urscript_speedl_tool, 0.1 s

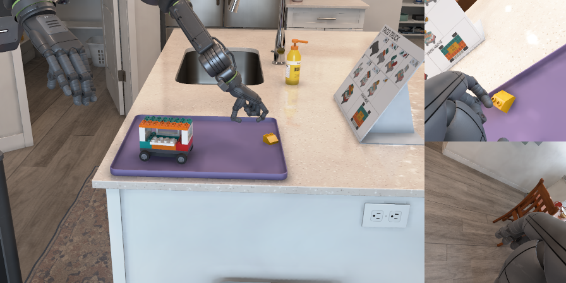R -221 250 779, 0 100 0, 76 0 -64, 81, tips 13 -10 103, 18 89 104, 3 90 105, -11 90 102, -24 88 86. L 107 520 1340, -1 100 0, -98 -1 -17, 25, tips 13 -13 91, 14 -66 92, 5 -36 63, -8 -34 56, -18 -33 50. Base. Camera 588, 0 40 92, 100 -1 0

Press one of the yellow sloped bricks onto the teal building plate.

speedl(in_tool([0.000, 0.000, 0.000, 0.00, 0.00, 0.00]), a=5) # right
rq_move(0) # right
set_thumb([0.000, 0.000, 0.000]) # right
set_index([0.000, 0.000, 0.000]) # right
set_middle([0.000, 0.000, 0.000]) # right
set_ring([0.000, 0.000, 0.000]) # right
set_little([0.000, 0.000, 0.000]) # right
speedl(in_tool([0.014, -0.135, 0.058, 0.01, 0.00, -0.78]), a=5) # left
rq_move(175) # left
set_thumb([0.000, 0.000, 0.000]) # left
set_index([0.000, 0.000, 0.000]) # left
set_middle([0.000, 0.000, 0.000]) # left
set_ring([0.000, 0.000, 0.000]) # left
set_little([0.000, 0.000, 0.000]) # left
set_base([0.000, 0.000, 0.00])
